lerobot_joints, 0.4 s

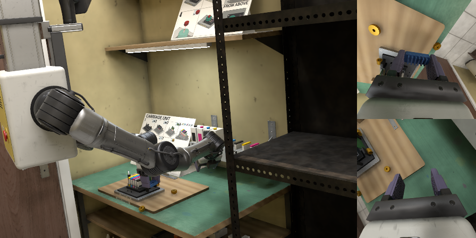R joints 50 -7 -33 41 58 -63 119, 661 86 136, 15 69 -71, 98 -21 0, 62. L joints 42 37 -68 108 52 -91 -4, 433 155 102, 1 -1 -100, -92 -39 0, 51. Torso joints 494. Base. Camera -185 -1355 678, 45 87 -20, 87 -47 -10
{"right_j1.pos": 50.0, "right_j2.pos": -7.4, "right_j3.pos": -32.6, "right_j4.pos": 41.5, "right_j5.pos": 57.9, "right_j6.pos": -62.6, "right_j7.pos": 119.1, "right_grip.pos": 66, "left_j1.pos": 41.8, "left_j2.pos": 36.6, "left_j3.pos": -67.6, "left_j4.pos": 107.8, "left_j5.pos": 51.7, "left_j6.pos": -91.4, "left_j7.pos": -4.1, "left_grip.pos": 54, "t1.pos": 494.4, "forward.pos": 0.0, "left.pos": 0.0, "turn_left.pos": 0.0}

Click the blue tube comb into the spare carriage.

{"right_j1.pos": 49.9, "right_j2.pos": -7.4, "right_j3.pos": -32.7, "right_j4.pos": 41.5, "right_j5.pos": 57.9, "right_j6.pos": -62.6, "right_j7.pos": 119.1, "right_grip.pos": 66, "left_j1.pos": 33.1, "left_j2.pos": 47.7, "left_j3.pos": -56.0, "left_j4.pos": 117.5, "left_j5.pos": 53.2, "left_j6.pos": -94.1, "left_j7.pos": 36.4, "left_grip.pos": 44, "t1.pos": 494.4, "forward.pos": 0.0, "left.pos": -0.1, "turn_left.pos": 0.0}
